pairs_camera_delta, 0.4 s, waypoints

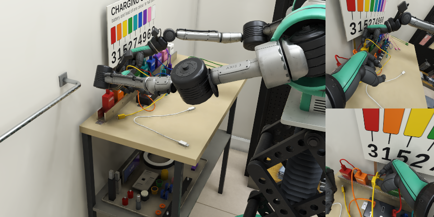R -134 -131 1506, -31 95 -3, -91 -29 29, 0, tips 17 40 123, 16 61 125, 6 45 62, -10 43 56, -22 42 51. L -65 -67 1377, 72 47 52, 28 49 -83, 15, tips 15 -26 124, 15 -68 125, 6 -43 74, -10 -40 66, -21 -39 59. Base. Camera 744, 4 -87 -50

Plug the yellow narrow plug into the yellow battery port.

R: position x=+0 y=+1 z=+2 rotation rx=+0.2 ry=+0.5 rz=-0.8 thumb thumb_x=+1 thumb_y=+19 thumb_z=-9 index index_x=+4 index_y=-26 index_z=-11 middle middle_x=+0 middle_y=+0 middle_z=+4 ring ring_x=+0 ring_y=+0 ring_z=+3 little little_x=+0 little_y=+0 little_z=+3 | L: position x=-2 y=+1 z=+2 rotation rx=-0.1 ry=+0.1 rz=-0.1 grip=+1 thumb thumb_x=+0 thumb_y=+0 thumb_z=+0 index index_x=-1 index_y=+0 index_z=+0 middle middle_x=+0 middle_y=+0 middle_z=-1 ring ring_x=+0 ring_y=+0 ring_z=+0 little little_x=+1 little_y=+0 little_z=-1 | base forward=+0 left=+0 turn_left=+0.0
